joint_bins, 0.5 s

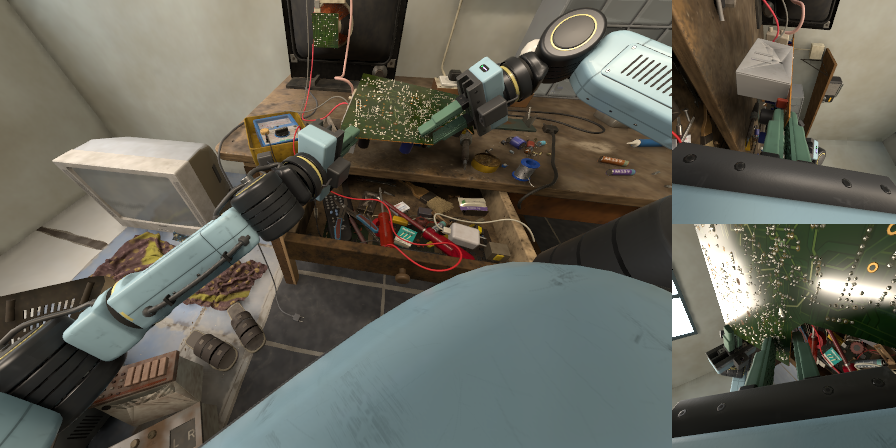R joints 102 109 -89 113 132 -71 25, 326 -424 98, 42 66 -63, -19 -61 -77, 22. L joints 58 -3 -74 100 4 -31 131, 387 -283 109, 38 -92 3, -16 -4 99, 4. Torso joints 29. Camera 86 -44 308, 54 -37 -75, -56 -83 0

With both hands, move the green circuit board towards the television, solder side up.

129 124 134 123 129 122 132 1 134 126 130 126 134 126 127 0 128
